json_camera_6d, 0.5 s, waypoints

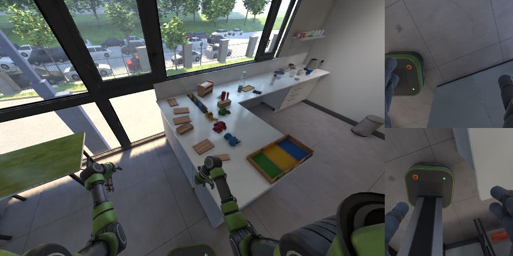R 66 388 817, 9 81 58, 96 -22 16, 106, tips 0 -62 145, 12 61 147, -12 61 147. L -514 342 863, 0 73 68, 1 -68 73, 126, tips 0 75 145, 12 -74 147, -12 -74 147. Base. Head -6 43. Camera 1856, 0 -73 -69
{"right": {"position": [0.066, 0.388, 0.817], "rotation": [-0.258, -0.547, 0.796, 0.962, -0.221, 0.160], "gripper": 0.106, "thumb": [0.000, -0.062, 0.145], "index": [0.012, 0.061, 0.147], "middle": [-0.012, 0.061, 0.147]}, "left": {"position": [-0.514, 0.342, 0.863], "rotation": [-1.000, -0.005, 0.007, 0.008, -0.683, 0.730], "gripper": 0.126, "thumb": [0.000, 0.075, 0.145], "index": [0.012, -0.074, 0.147], "middle": [-0.012, -0.074, 0.147]}, "base": [0.000, 0.000, 0.000], "head": [-0.103, 0.756]}

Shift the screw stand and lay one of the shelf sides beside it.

{"right": {"position": [0.065, 0.387, 0.818], "rotation": [-0.258, -0.546, 0.797, 0.962, -0.221, 0.160], "gripper": 0.106, "thumb": [0.000, -0.062, 0.146], "index": [0.012, 0.061, 0.147], "middle": [-0.012, 0.061, 0.147]}, "left": {"position": [-0.514, 0.343, 0.864], "rotation": [-1.000, -0.005, 0.007, 0.008, -0.683, 0.730], "gripper": 0.126, "thumb": [0.000, 0.075, 0.145], "index": [0.012, -0.074, 0.147], "middle": [-0.012, -0.074, 0.147]}, "base": [0.097, 0.121, -0.152], "head": [-0.103, 0.756]}
